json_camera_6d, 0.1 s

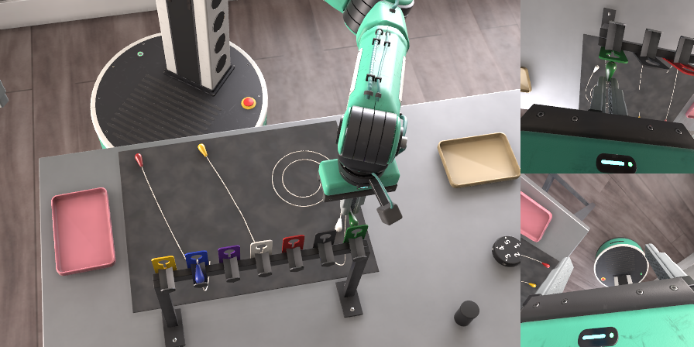R -519 -159 1250, -1 50 87, -88 -42 23, 110. L 144 52 1102, -1 49 87, -98 15 -10, 5. Camera 1225, 1 -50 -87
{"right": {"position": [-0.519, -0.159, 1.250], "rotation": [-0.477, 0.759, -0.443, -0.879, -0.419, 0.228], "gripper": 0.110}, "left": {"position": [0.144, 0.052, 1.102], "rotation": [0.179, 0.856, -0.485, -0.984, 0.151, -0.096], "gripper": 0.005}}

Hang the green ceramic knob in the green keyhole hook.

{"right": {"position": [-0.519, -0.159, 1.250], "rotation": [-0.477, 0.759, -0.443, -0.879, -0.419, 0.229], "gripper": 0.110}, "left": {"position": [0.144, 0.052, 1.102], "rotation": [0.180, 0.856, -0.485, -0.984, 0.152, -0.096], "gripper": 0.000}}
